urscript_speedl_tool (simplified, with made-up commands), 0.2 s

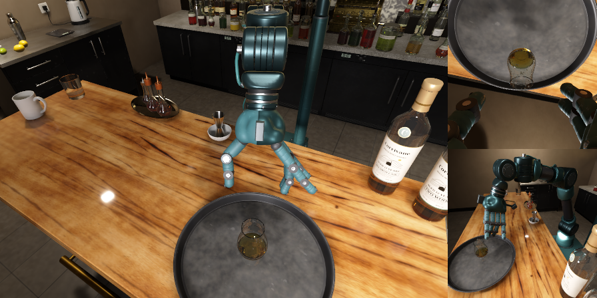R 47 396 357, -6 90 -42, 99 0 -14, 91, tips 0 -55 144, 35 100 131, 12 53 147, -12 54 147, -35 100 132. Camera 1635, -3 65 76, 100 5 0

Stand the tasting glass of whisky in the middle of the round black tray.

halt
